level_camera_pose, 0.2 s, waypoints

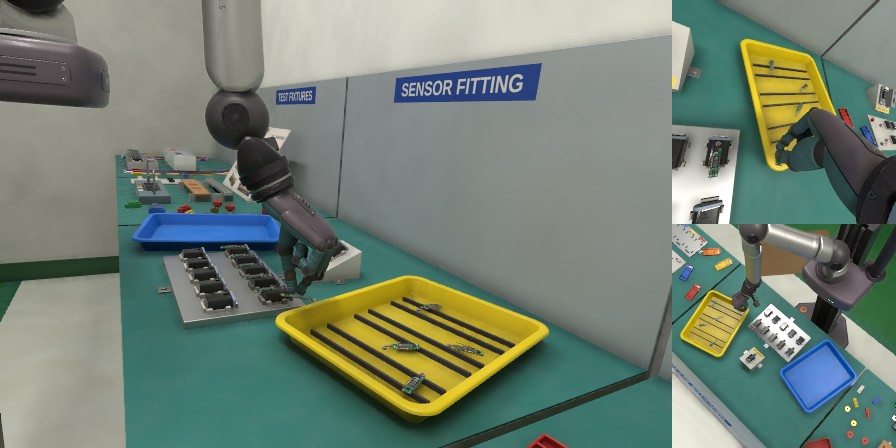R -37 222 552, -14 99 3, 99 14 0, 0, tips 14 41 124, 18 53 126, 7 45 63, -10 43 57, -22 42 51. Base. Camera 1096, 2 23 97, 100 -7 0
R491556388486599503599514500000t500500500i500500500m500500500r500500500l500500500 B500500500

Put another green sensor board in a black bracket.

R471556393489598516595506529000t502513495i501487495
